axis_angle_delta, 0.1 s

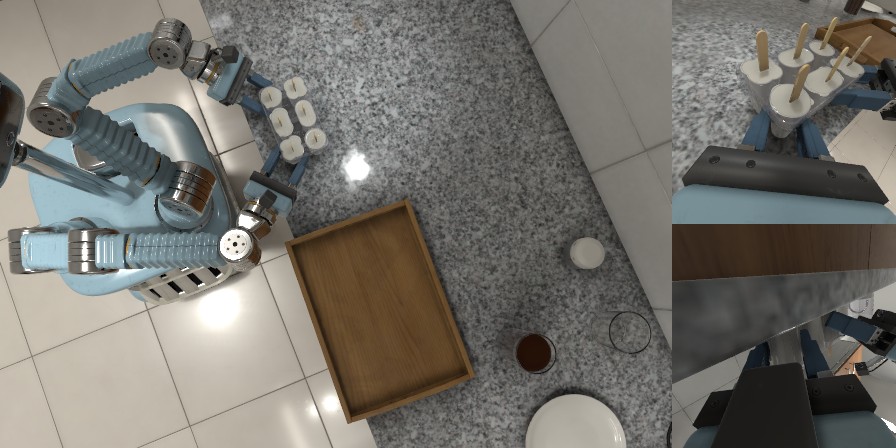R 141 478 942, -66 73 -18, -74 -67 0, 46. L 21 477 937, 61 61 -50, 71 -71 0, 38. Camera 409 459 2004, -10 4 -99, 38 93 0

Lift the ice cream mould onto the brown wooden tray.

right position: 0.1 0.0 0.6; rotation: 0.98 -0.22 0.03 0.2; gripper: 3.6
left position: 0.1 0.0 0.5; gripper: 2.8
